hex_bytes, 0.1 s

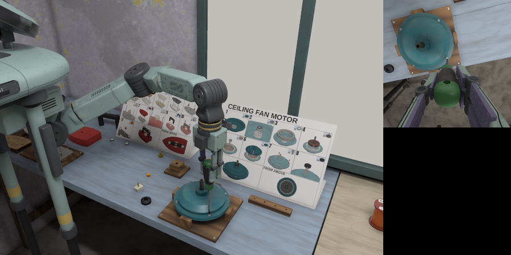R 44 564 783, 0 100 0, 73 0 -69, 31. Base. Camera 1569, -1 47 88, 100 2 0

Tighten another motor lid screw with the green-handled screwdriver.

8088007FA80C7F3533D13800800800
